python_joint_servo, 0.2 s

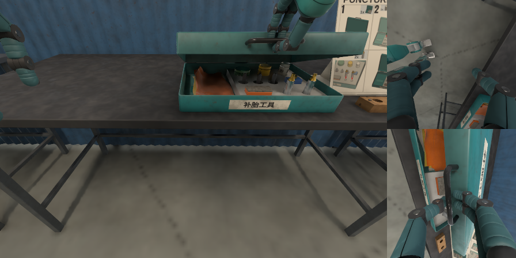R joints 71 91 -69 132 51 -76 94, 457 -367 177, 58 -27 -77, 69 -34 64, 4, tips 0 -11 145, 12 10 147, -12 10 147. L joints 112 48 -100 101 -71 69 58, 434 79 162, -1 0 -100, 98 -20 -1, 79, tips 0 49 145, 12 -48 147, -12 -47 147. Torso joints 487. Base. Head -26 37. Camera 186 -38 237, 72 -35 -61, -43 -90 0
right.servo_j([1.241, 1.586, -1.199, 2.305, 0.887, -1.329, 1.637])
right.gripper.move(0.004)
right.move_thumb(0.000, -0.011, 0.145)
right.move_index(0.012, 0.010, 0.147)
right.move_middle(-0.012, 0.010, 0.147)
left.servo_j([1.961, 0.830, -1.752, 1.768, -1.238, 1.204, 1.013])
left.gripper.move(0.079)
left.move_thumb(0.000, 0.049, 0.145)
left.move_index(0.012, -0.048, 0.147)
left.move_middle(-0.012, -0.047, 0.147)
torso.move(0.487)
base.move(0.000, 0.000, 0.000)
head.move(-0.449, 0.650)

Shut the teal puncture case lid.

right.servo_j([1.193, 1.567, -1.218, 2.338, 0.787, -1.338, 1.702])
right.gripper.move(0.003)
right.move_thumb(0.000, -0.010, 0.145)
left.move_middle(-0.012, -0.048, 0.147)
